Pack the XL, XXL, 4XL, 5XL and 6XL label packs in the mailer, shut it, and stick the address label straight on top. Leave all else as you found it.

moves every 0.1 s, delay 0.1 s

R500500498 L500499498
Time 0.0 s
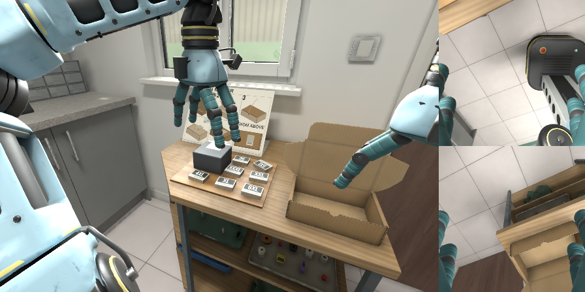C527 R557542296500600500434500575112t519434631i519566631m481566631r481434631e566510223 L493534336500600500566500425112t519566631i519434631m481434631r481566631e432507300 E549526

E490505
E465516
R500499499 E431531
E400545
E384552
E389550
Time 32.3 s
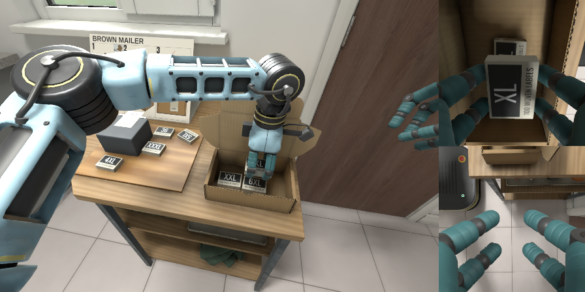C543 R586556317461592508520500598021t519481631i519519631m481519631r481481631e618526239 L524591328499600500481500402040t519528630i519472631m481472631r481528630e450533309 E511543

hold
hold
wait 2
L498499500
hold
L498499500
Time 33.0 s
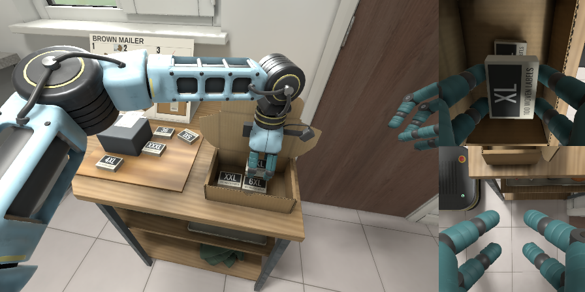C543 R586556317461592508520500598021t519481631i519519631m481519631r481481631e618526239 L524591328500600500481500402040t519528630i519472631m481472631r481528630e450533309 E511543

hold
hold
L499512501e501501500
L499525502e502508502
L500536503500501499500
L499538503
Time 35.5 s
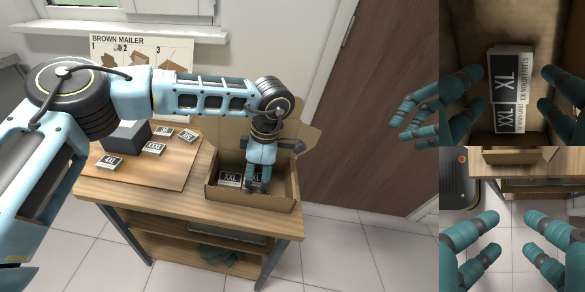C543 R586556317461592508520500598021t519481631i519519631m481519631r481481631e618526239 L523600329500600500482500402052t519535631i519466631m481466631r481534631e450536310 E511543

L449470501500477500500e453481493
L437483503500472501500t500502500i500497501m500497501r500503500
L431489504499469501500
L430491504499468501500i500497500m500497500r500502500
L430492504499468500500
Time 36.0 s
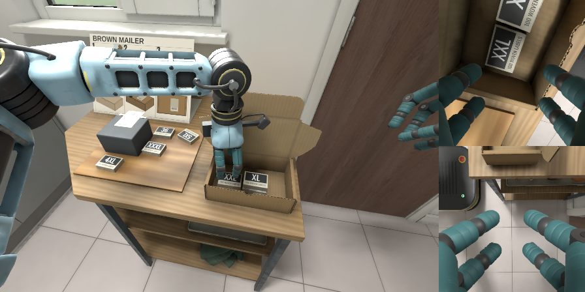C543 R586556317461592508520500598021t519481631i519519631m481519631r481481631e618526239 L501589330501600501517501401056t519536631i519464631m481464631r481537631e430529307 E511543

L432493508499465501500e447501478
L436495516499460501500e457502479
L446497527499454501500e472502485
L459501537499450501500
L471504544500448501500
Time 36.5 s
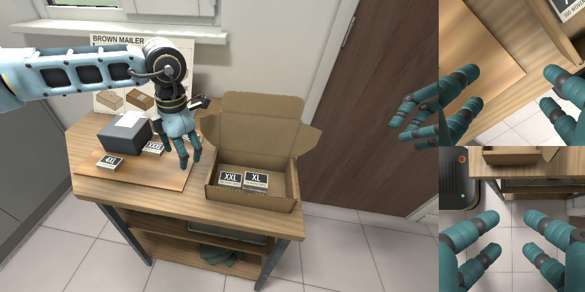C543 R586556317461592508520500598021t519481631i519519631m481519631r481481631e618526239 L475587337501600500568499426058t519537631i519463631m481463631r481537631e409530299 E511543

L479506548500447501500
L485507549501447501500
L490509548501447501500e524502514
L497512546501447501500e530503516
L503515545501447501500e537505518
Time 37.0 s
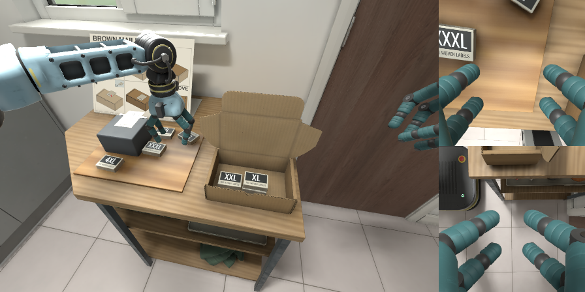C543 R586556317462592508520500598021t519481631i519519631m481519631r481481631e618526239 L467590357500600499600500495058t519537631i519463631m481463631r481537631e412532301 E511543

L509517544501447500500
L512518543502447500500
L512517538502451500500
L510515531502459501500
L508510521501471500500
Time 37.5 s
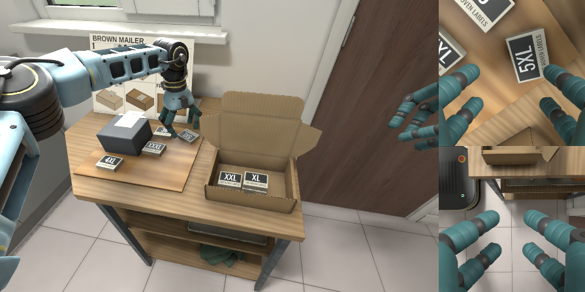C543 R586556317462592508520500598021t519481631i519519631m481519631r481481631e618526239 L471597375500600499576500565058t519537631i519463631m481463631r481537631e429536309 E511543

L504506511
L502502504501494500500
hold
hold
L499500499
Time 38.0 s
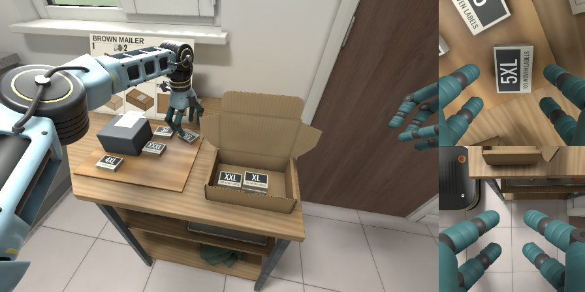C543 R586556317461592508520500598021t519481631i519519631m481519631r481481631e618526239 L473599379500600500562500578058t519537631i519463631m481463631r481537631e437539311 E511543

L499505499
L498514500
L498523500500499500500
L499529500
L499526500501499500500
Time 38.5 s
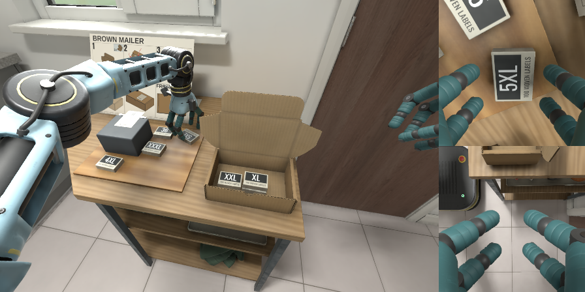C543 R586556317461592508520500598021t519481631i519519631m481519631r481481631e618526239 L473604380500600500562500579058t519537631i519463631m481463631r481537631e437541311 E511543

L499518499
L499508499
hold
hold
Lt500494500i500506500m500506500r500494500
Lt500488500i500512500m500512500r500488500
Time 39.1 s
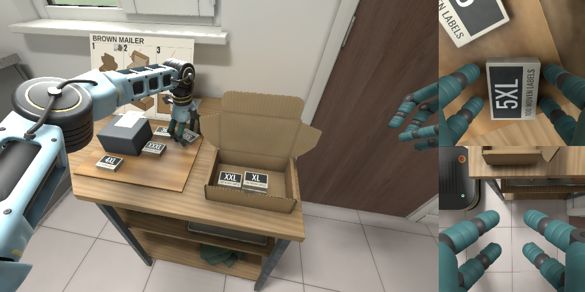C543 R586556317461592508520500598021t519481631i519519631m481519631r481481631e618526239 L473610380500600501561500579057t519536631i519463631m481463631r481537631e437544312 E511543

Lt500488500i500512500m500512500r500488500
Lt500498500i500503500m500503500r500497500
Lt500496498i500508498m500507498r500492498
L499500499t500491497i500515496m500514496r500486496
Lt500489497i500517496m500516496r500483495
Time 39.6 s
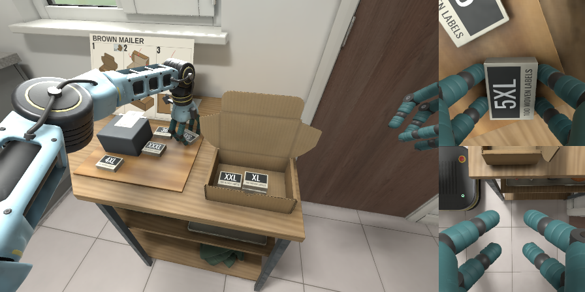C543 R586556317461592508520500598021t519481631i519519631m481519631r481481631e618526239 L473610380500600501561500579043t519529631i519470631m481470631r481529632e437544312 E511543

hold
Lt500491498r500485496
Li500516496
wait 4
L500499498
hold
hold
hold
L499488498
L499476496500502500500
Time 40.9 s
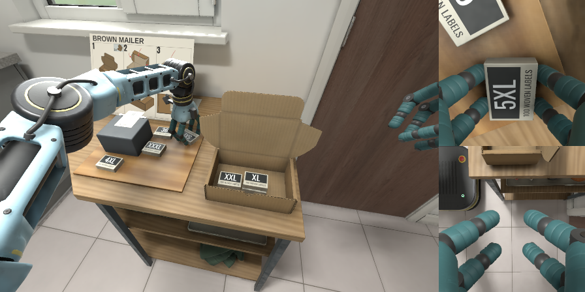C543 R586556317461592508520500598021t519481631i519519631m481519631r481481631e618526239 L473610380500600501561500579040t519527631i519471631m481471631r481528631e437544312 E511543

L496464488500513500500
L492461477500526500500
L488465468500538500500e465474487
L486473462499545500500
L487479459499549500500
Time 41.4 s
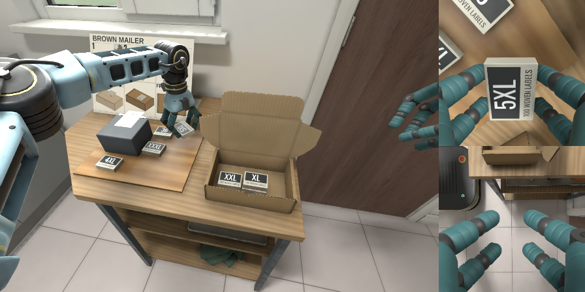C543 R586556317461592508520500598021t519481631i519519631m481519631r481481631e618526239 L470596372500600502582499557040t519527631i519471631m481471631r481528631e429536309 E511543

L489483458499550501500
L494485458499550501500
L499487458499550501500
L505490457498550500500
L510491457498550500500e486497491
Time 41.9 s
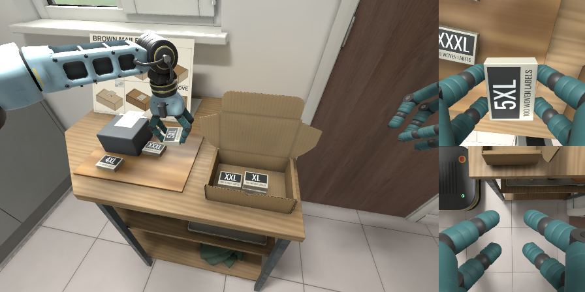C543 R586556317461592508520500598021t519481631i519519631m481519631r481481631e618526239 L468589355500600502599501487040t519527631i519471631m481471631r481528631e413531302 E511543

L515493458498550500500e491496493
L519495459499550500500e497496496
L526497463499550500500
L534500468499549500500
L545503476499549500500
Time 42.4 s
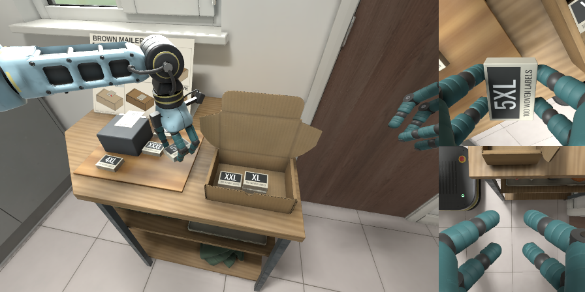C543 R586556317461592508520500598021t519481631i519519631m481519631r481481631e618526239 L476587338500600501565501424040t519527631i519471631m481471631r481528631e409530299 E511543

L554507484499548500500
L560508489499546500500e549501521
L561509492499544500500e552503519
L553508493499537499500e546504514
L541507494500529499500
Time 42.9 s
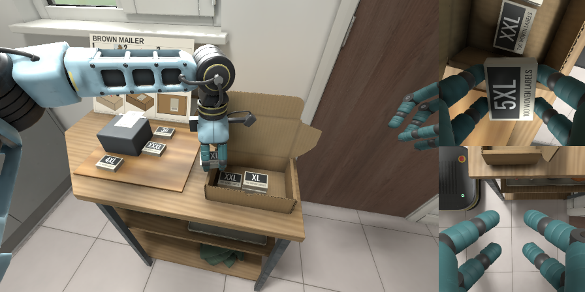C543 R586556317462592508520500598021t519481631i519519631m481519631r481481631e618526239 L501590332499600499496499400040t519527631i519471631m481471631r481528631e429530307 E511543

L524504496500518498500
L511502498
hold
hold
hold
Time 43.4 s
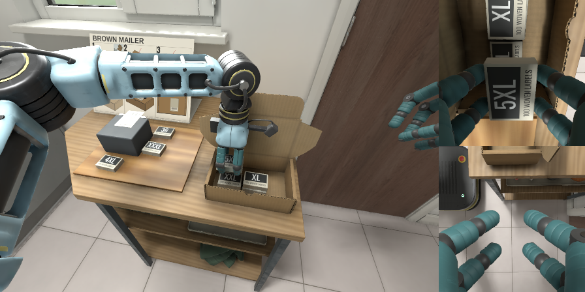C543 R586556317461592508520500598021t519481631i519519631m481519631r481481631e618526239 L508591331500600499481499402040t519527631i519471631m481471631r481528631e435531308 E511543

hold
hold
hold
L498499500
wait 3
L500512501501500500500
L500525502
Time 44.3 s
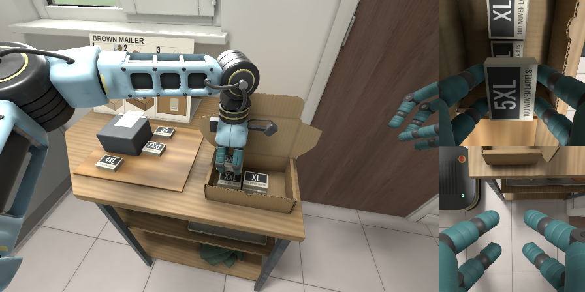C543 R586556317461592508520500598021t519481631i519519631m481519631r481481631e618526239 L507591332500600499481499402040t519527631i519471631m481471631r481528631e434531308 E511543

L500537503
L499539503
L499531502
L499521501
L499510499
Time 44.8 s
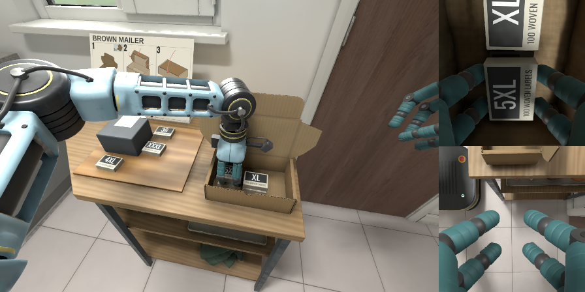C543 R586556317461592508520500598021t519481631i519519631m481519631r481481631e618526239 L508605333500600500481500402040t519527631i519471631m481471631r481528631e435537310 E511543

L499504499
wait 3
Lt500496499i500508498m500508498r500492498
Lt500501500i500501500m500501500r500501500
Lt500502500i500498500m500498500r500502500
Lt500504500i500496500m500496500r500504500
Lt500504500i500495500m500495500r500504500
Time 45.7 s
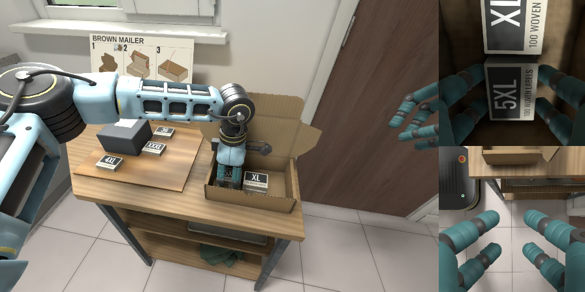C543 R586556317461592508520500598021t519481631i519519631m481519631r481481631e618526239 L508607333500600500481500402044t519530631i519469631m481470631r481530631e435538311 E511543

hold
Lt500502500i500499500m500498500
Lt500502500
L499493499r500501500
L499481497
L494466495e494484495
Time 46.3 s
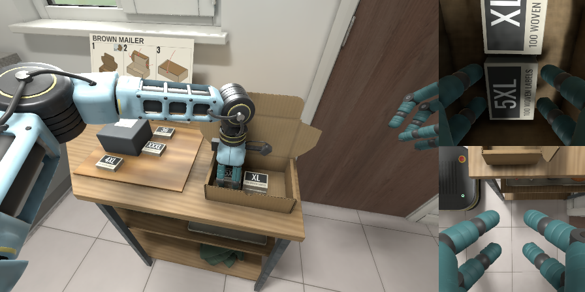C543 R586556317461592508520500598021t519481631i519519631m481519631r481481631e618526239 L508607333500600500481500402052t519534631i519466631m481466631r481534631e435538311 E511543

L485454493e486477491
L471453492e473479488
L456461493
L443472495500498501500t500512500i500488500m500488500r500512500
L436480497499495501500
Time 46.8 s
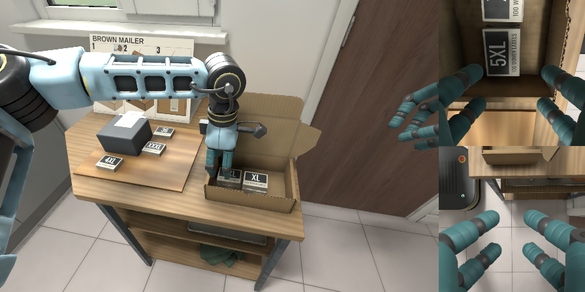C543 R586556317461592508520500598021t519481631i519519631m481519631r481481631e618526239 L500590331501600501481501402052t519534631i519466631m481466631r481534631e426531307 E511543

L434486501499487501500t500509500
L434492506499477501500e451506475
L434498512499468501500e457508475
L434502515499462501500e461511475
L434504517500459501500e465513475
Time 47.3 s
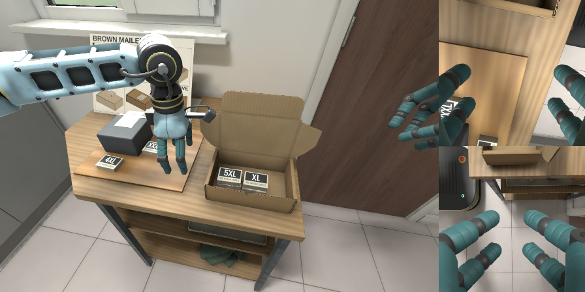C543 R586556317461592508520500598021t519481631i519519631m481519631r481481631e618526239 L473585332501600501503501400075t519546631i519454631m481454631r481546631e405532297 E511543

L434504518500458501500e469514476
L435505518500457501500e473514477
L435505519500457501500e477514479
L435505518500457501500e481513481
L434505518500457501500
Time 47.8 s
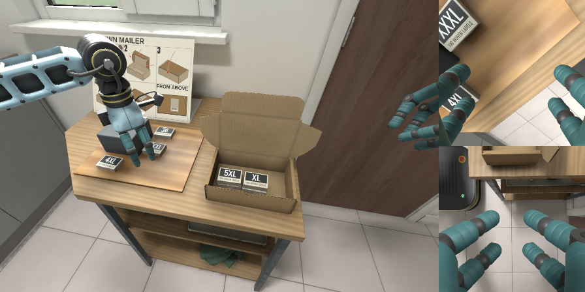C543 R586556317461592508520500598021t519481631i519519631m481519631r481481631e618526239 L443587341501600500565500424076t519546631i519454631m481454631r481546631e389540285 E511543

L437510517500459501500
L440518516500461501500
L453526513500469501500
L470531508500481501500
L486527503501491501500
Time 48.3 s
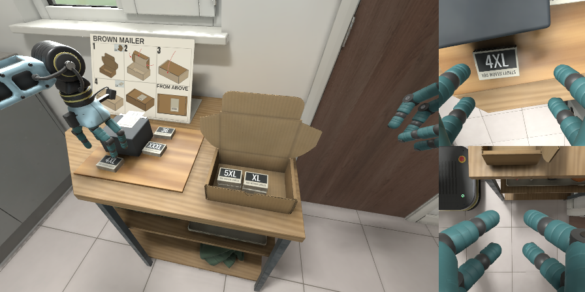C543 R586556317462592508520500598021t519481631i519519631m481519631r481481631e618526239 L419593348501600500595499469076t519546631i519454631m481454631r481546631e385545279 E511543

L495517500
hold
hold
hold
hold
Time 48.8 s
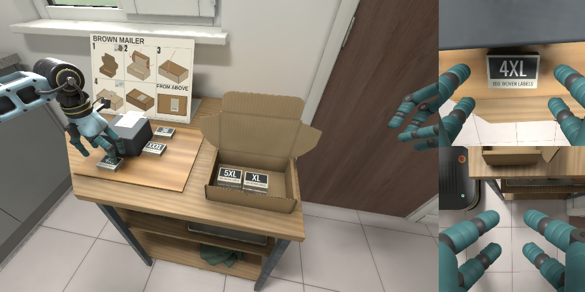C543 R586556317462592508520500598021t519481631i519519631m481519631r481481631e618526239 L417599349500600501596500473076t519546631i519454631m481454631r481546631e384547279 E511543

hold
hold
L501499499
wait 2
L500509499
L500519498
L500527498499499500500
L500528498
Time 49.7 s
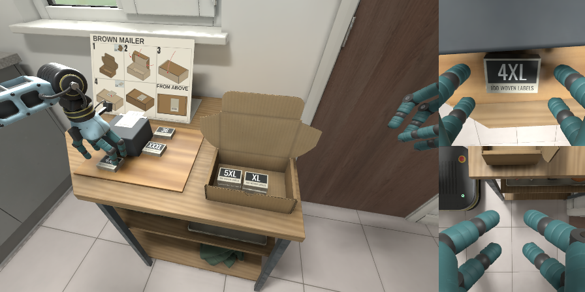C543 R586556317462592508520500598021t519481631i519519631m481519631r481481631e618526239 L417603348500600500596500473076t519546631i519454631m481454631r481546631e384547279 E511543

L500521499
L501513499
hold
hold
hold
